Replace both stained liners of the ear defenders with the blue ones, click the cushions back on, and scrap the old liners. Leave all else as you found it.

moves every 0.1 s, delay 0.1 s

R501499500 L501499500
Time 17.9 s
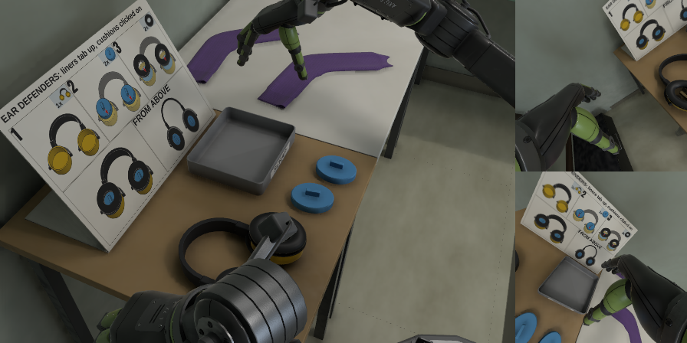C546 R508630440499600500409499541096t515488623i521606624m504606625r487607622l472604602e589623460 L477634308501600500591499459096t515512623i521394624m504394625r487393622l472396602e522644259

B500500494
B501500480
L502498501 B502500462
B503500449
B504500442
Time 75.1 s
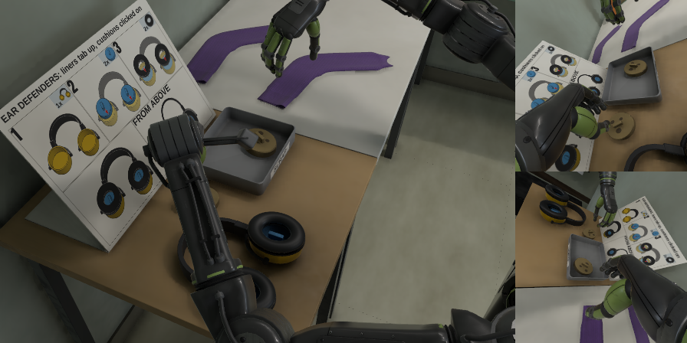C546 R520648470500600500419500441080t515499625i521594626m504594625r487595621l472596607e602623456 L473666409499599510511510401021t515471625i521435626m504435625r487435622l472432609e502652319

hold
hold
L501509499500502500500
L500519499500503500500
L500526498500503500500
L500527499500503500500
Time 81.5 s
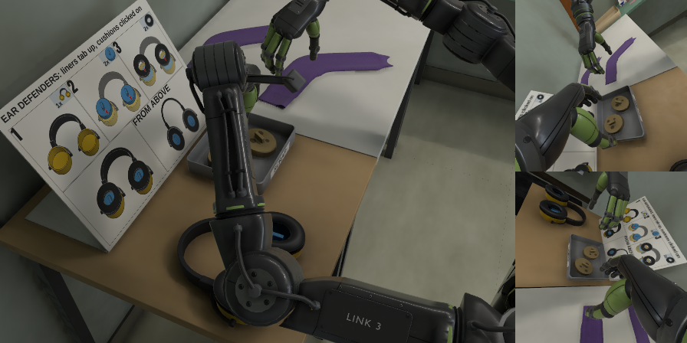C546 R520649470500600500419500441080t515499625i521594626m504594625r487595621l472596607e602623456 L496646423501599510485511402080t515501624i521405625m504406625r487406621l472404607e504641335

hold
hold
hold
hold
hold
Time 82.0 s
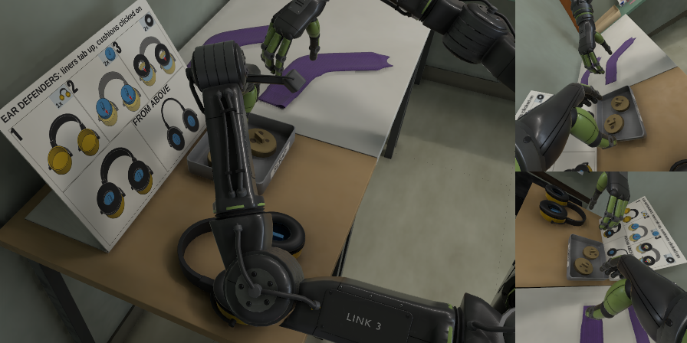C546 R520649470500600500419500441080t515499625i521594626m504594625r487595621l472596607e602623456 L496646423501599510485510402080t515501624i521405625m504406625r487406621l472404607e504641335

done
